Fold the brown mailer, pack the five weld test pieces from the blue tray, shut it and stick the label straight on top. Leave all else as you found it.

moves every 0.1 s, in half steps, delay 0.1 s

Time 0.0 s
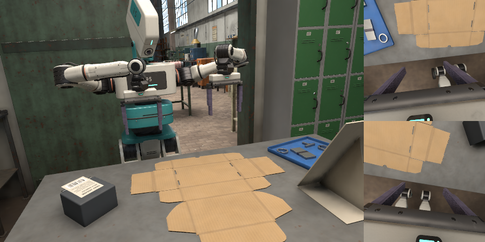C516 R457579492500600500403500474128e382518498 L546571516500600500404500474128e577514584

hold
R500496500 L500496500
R500486500e500486500 L500486500e500486500
R500470500e500470500 L500470500e500470500
R500458500e500460500 L500458500e500460500
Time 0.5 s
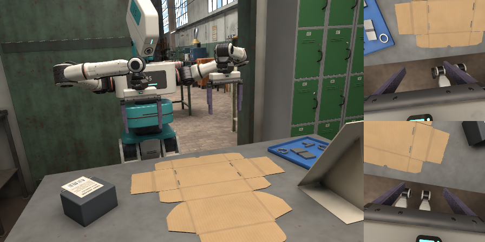C516 R457577492500600500403500474128e382517498 L546568516500600500404500474128e577513584

R500450500e501456501 L500450500e499456499
R500454500e501456501 L500452500e499458499
R500460500e500460500 L500460500e500460500
R500462500e500462500 L500462500e500460500
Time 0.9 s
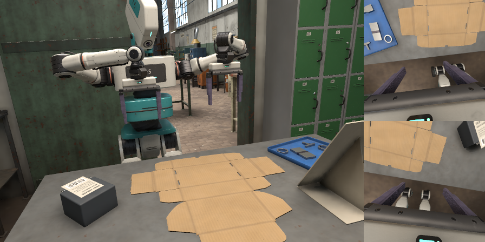C516 R457566492500600500403500474128e382507499 L546558516500600500404500474128e577504584

R500462500e500462500 L500462500e500462500
R500462500e500462500 L500462500e500462500
R500462500e500462500 L500464500e500462500
R500462500e500462500 L500462500e500462500
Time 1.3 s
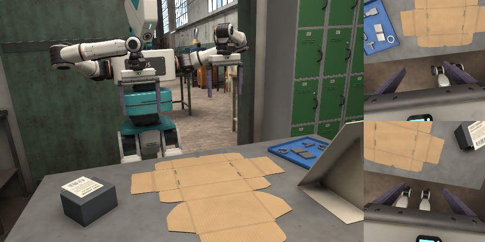C516 R457558492500600500403500474128e382499499 L546549516500600500404500474128e577495584

R500464500e500462500 L500464500e500462500
R500462500e500462500 L500462500e500462500
R500468500e500464500 L500466500e500464500
R500478500e499470499 L500478500e503470500
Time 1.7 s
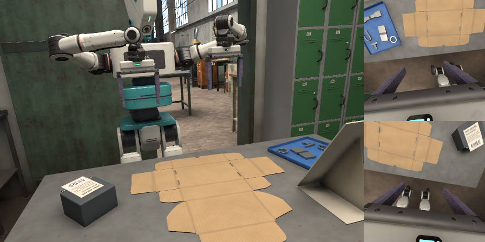C516 R457549492500600500403500474128e382490499 L546541516500600500404500474128e577487584

hold
hold
hold
hold
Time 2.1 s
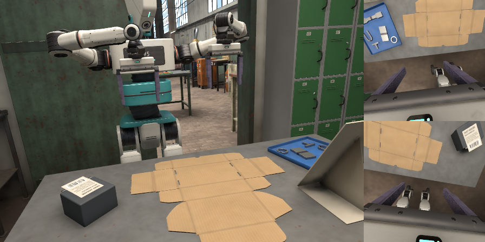C516 R457548492500600500403500474128e382487498 L546540516500600500404500474128e578483584

hold
B500500501
B500500506
B500500515
B501500525
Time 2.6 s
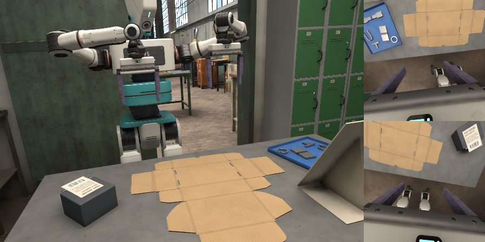C516 R458548492500600500404500473128e383487498 L547539517500600500404500473128e578483585

B501500534
R503500500 B501500542
L501500501 B501500549
B501500556
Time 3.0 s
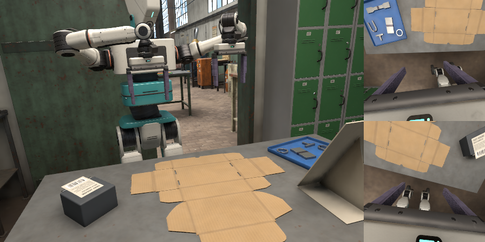C516 R469548493500600500407500464128e394487492 L555539527500600500407500464128e579483597

R501500501 L501500501 B501500563
B502500569
B502500573
B502500576
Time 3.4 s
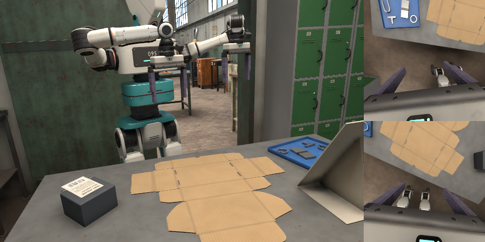C516 R489548499500600500415500447128e416487484 L567539549500600500415500447128e577483623

B501500579
B501500580
L500500503 B502500580
B502500579
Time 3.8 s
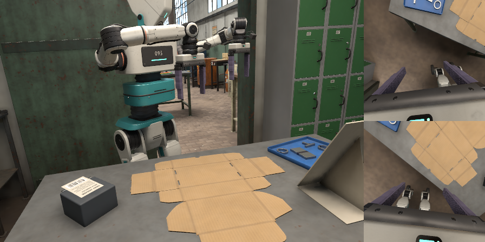C516 R512548512500600500430500428128e445487480 L576539579500600500431500428128e568483653

B502501577
B502501574
B502500569
B501500564
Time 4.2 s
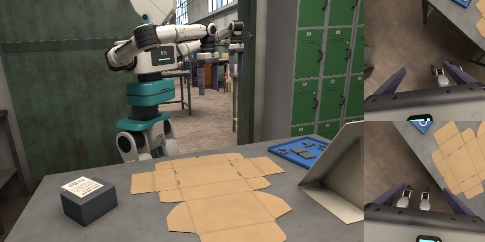C516 R532548530500600500449500414128e474487483 L578540610500600500450500414128e553483681

L500498497 B501500558
B501500551
B501500543
L500500497 B501500535
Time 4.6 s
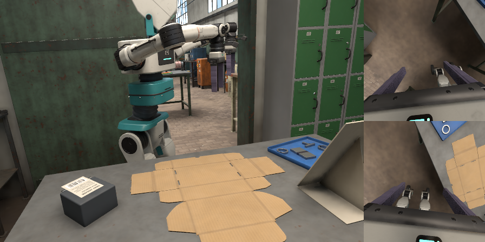C516 R543548547500600500466500406128e495487489 L574539634500600500466500406128e537483698

B500500526
R500500497 B500500517
L500500497 B501500508
L500500497 B506500501
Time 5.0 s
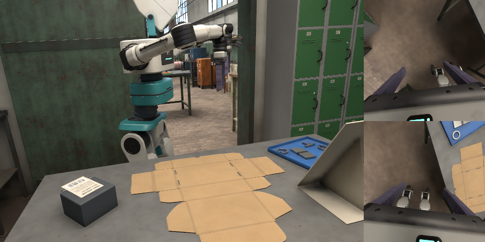C516 R548548555500600500474500404128e504487494 L571539644500600500474500403128e529483705

B518500499
R501502499 B533500499
B546500499
B554500499
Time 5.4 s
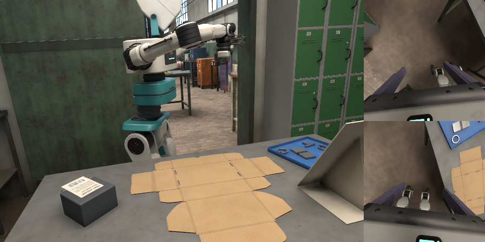C516 R554547553501600500474500403128e512487491 L578539642501600500474500403128e536483703

B557500499
B556500499
B551500500
B541500500
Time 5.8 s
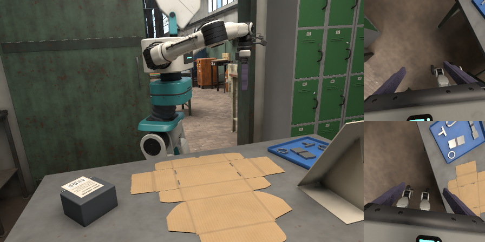C516 R578548546500600500473500404128e535487485 L602539635500600500474500403128e560483696

B528500499
B514500499
B503500497
B499500490
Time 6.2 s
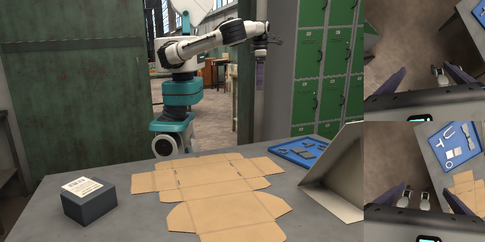C516 R592548542500600500473500404128e548487481 L616540631500600500474500404128e574483693

B500500481
B503500472
B505500463
R500500497 L501500499 B505500455
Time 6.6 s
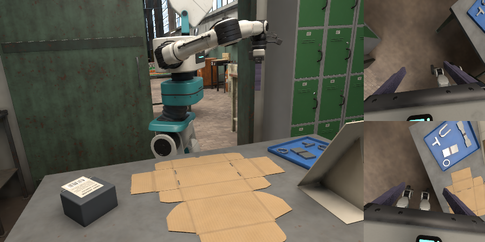C516 R589548537500600500468500405128e542487478 L618539625500600500469500405128e579483688

L500500497 B505500448
B506499441
B507499435
B507500430
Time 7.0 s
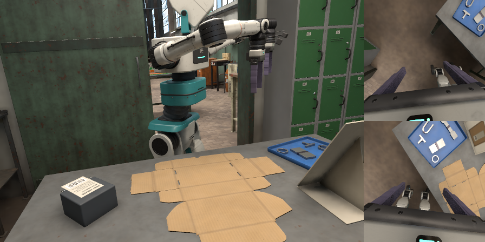C516 R582548521500600500454500411128e526487470 L624539603500600500454500411128e596483672

R499500499 B507500426
B508499423
B508499420
L500500497 B508500419
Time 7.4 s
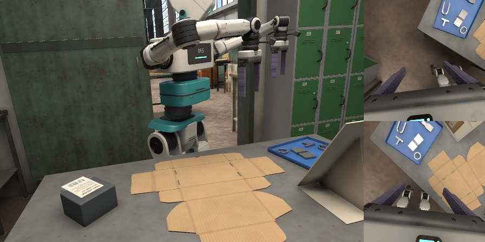C516 R567548501500600500435500424128e502487464 L627539572500600500435500424128e615483645

B508500420
B508499422
B507499423
B507499426
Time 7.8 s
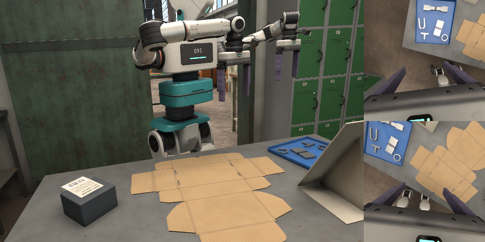C516 R547548483500600500418500442128e475487463 L623540537500600500419500442128e629483611

B507500431
B506500436
B505500442
B505500448
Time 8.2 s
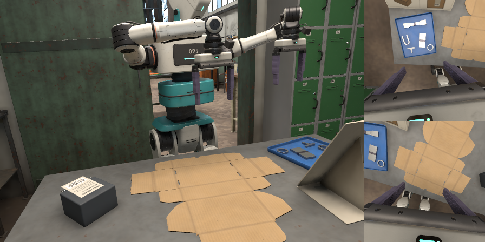C516 R526548472500600500408500461128e451487469 L612540509500600500408500461128e633483579

R501500501 B505500456
L501500501 B504500464
B502500473
B501500482
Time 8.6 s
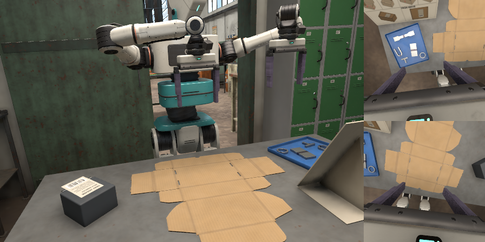C516 R512548468500600500403500474128e438487474 L601540492500600500403500474128e633483559

B501500491
R503500500 L503500503
hold
hold
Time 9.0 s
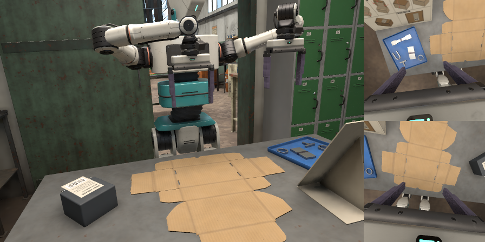C516 R509548467500600500403500478128e434487476 L598539488500600500403500477128e633483554

hold
hold
hold
hold
R467522510500500500460 L473534507500502500460
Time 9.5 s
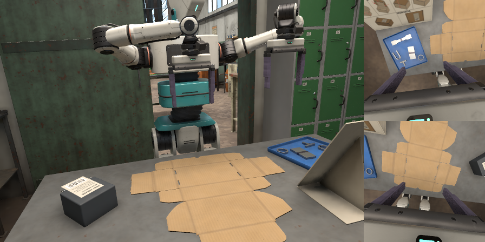C516 R509548467500600500403500478128e435487476 L599539489500600500403500477128e633483555

R435546517500502500460 L445568515500502500460
R421556520500502500460 L432580517500502500460
R424554520500502500500 L433578515500502500500
R424552520501502501460 L438580517e492510472
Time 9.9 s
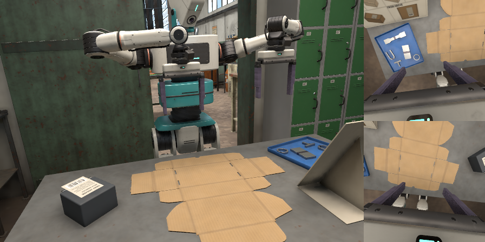C516 R498556470500600500402500478122e423491478 L589551491501600500402501478128e633486552

R424552520501502501460 L436580518499502501460
R424554520500502500460 L436580518499504501460
R425556521500502500460 L441584514500504503460
R428558518501502501460 L449588511501502501460
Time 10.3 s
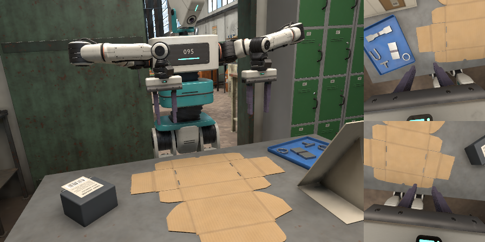C516 R481568475500600500402500480042e406498484 L575569495501600500402501480050e630489544

R432562517501502501479e442522541 L456592510500502500469
R441568514500502500500 L470596504499502501500e483540463
R450576510500502500500 L483600500499502501500e483544469
R466586506501502501500 L494602497499502501500e487544476
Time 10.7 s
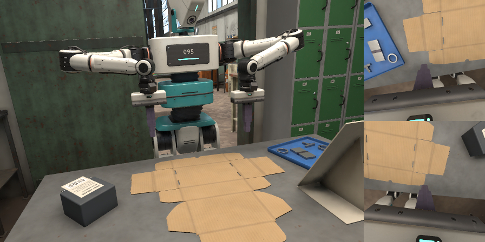C516 R466582478501600500402501481000e393503493 L566589497501600500402501482000e626497534

R482592501 L500596494
R494592497499502501500 L501558496
R499588496 L503520500
R500552497
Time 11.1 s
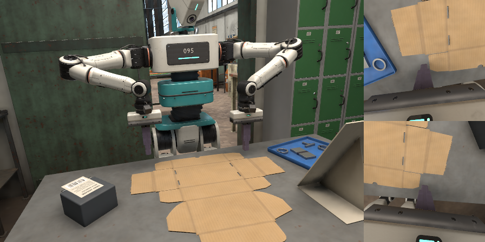C516 R461602479500600501401500483000e392511494 L565608496500600500401500483000e622506530

hold
R501498499499500499500
hold
R500502500 L499502499
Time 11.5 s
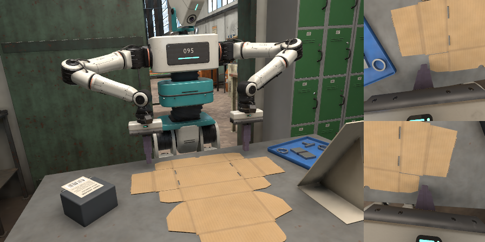C516 R461608479500600500401500483000e393514494 L565608496500600500401500483000e623506530

R506518500 L494518500
R510532501 L490532499
R510530501 L492530497
R507518501 L493518499
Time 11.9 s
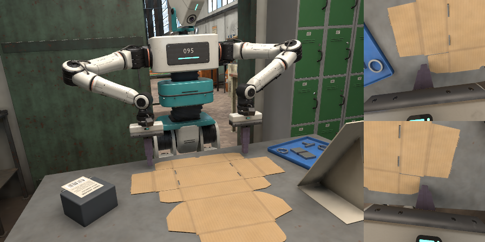C516 R462612479500600500401500483000e395515493 L564612496500600500401500483000e621509528

R507508501 L493508499
R508502500 L493502499
R508500500 L493502499
R507500501 L493502499
